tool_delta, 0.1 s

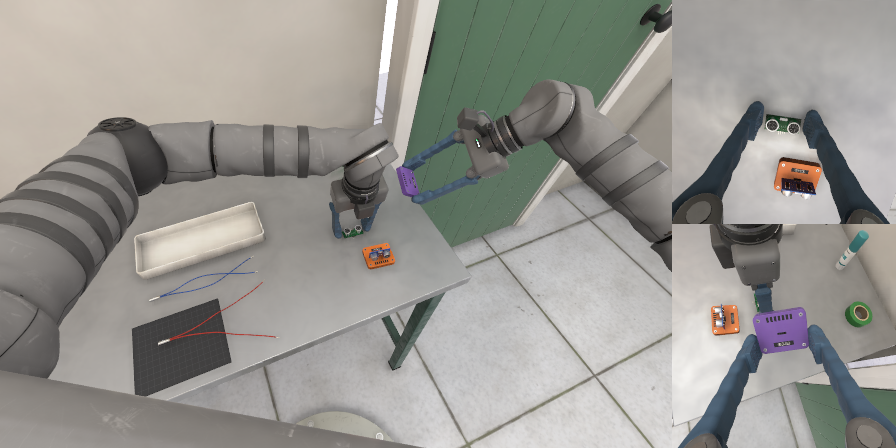R 162 489 469, -68 72 10, -19 -31 93, 58. L 35 600 439, -5 99 15, 96 0 29, 51. Camera 618, 0 80 60, 100 0 0

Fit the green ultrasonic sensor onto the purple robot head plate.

R500500500500500500488 L500500500500500500477
